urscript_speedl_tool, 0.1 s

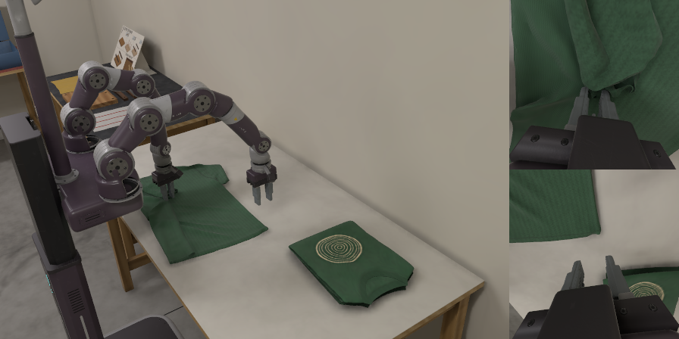R -29 978 1489, 0 100 0, 84 0 54, 37. L -421 1110 1745, 0 100 0, 76 1 65, 20. Base. Camera 1137, -3 50 87, 100 6 0

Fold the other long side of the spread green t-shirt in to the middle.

speedl(in_tool([0.000, 0.000, 0.000, 0.00, 0.00, 0.00]), a=5) # right
rq_move(153) # right
speedl(in_tool([0.005, -0.002, -0.013, 0.00, 0.00, 0.00]), a=5) # left
rq_move(192) # left
set_base([0.000, 0.000, 0.00])
